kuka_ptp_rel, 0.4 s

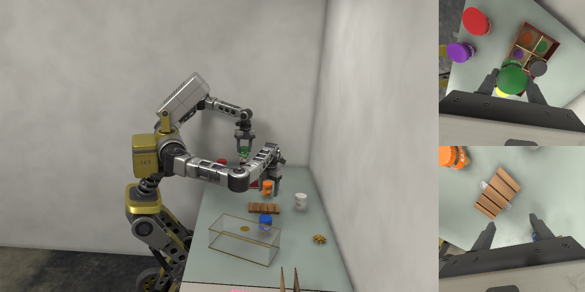R joints 85 45 -79 94 87 -97 11, 480 -221 134, 1 0 -100, 60 -80 1, 72. L joints 117 38 -120 87 112 -80 -50, 498 220 172, -1 -1 -100, 100 -2 -1, 55. Torso joints 318. Base. Camera -121 -1676 938, 23 91 -35, 97 -23 2

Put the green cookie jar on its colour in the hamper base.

R: PTP_REL {A1 0.10, A2 0.00, A3 0.05, A4 0.03, A5 0.07, A6 -0.12, A7 0.04}
L: PTP_REL {A1 -6.59, A2 -8.95, A3 -1.50, A4 -30.01, A5 4.60, A6 -3.69, A7 5.21}
L: GRIP(45.2)
SET_torso({t1 -0.9})
